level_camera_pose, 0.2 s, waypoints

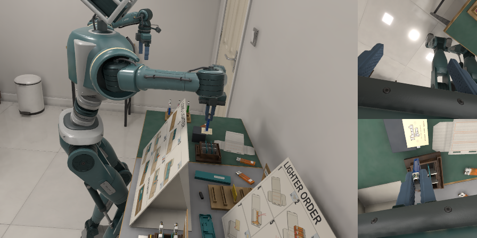R 193 557 1124, 0 100 0, 100 0 0, 10. L -151 427 1565, 0 100 0, 36 0 -93, 110. Base. Camera 708, 5 46 89, 99 -11 0
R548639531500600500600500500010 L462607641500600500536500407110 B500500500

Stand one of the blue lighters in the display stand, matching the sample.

R556642511500600501600500500007
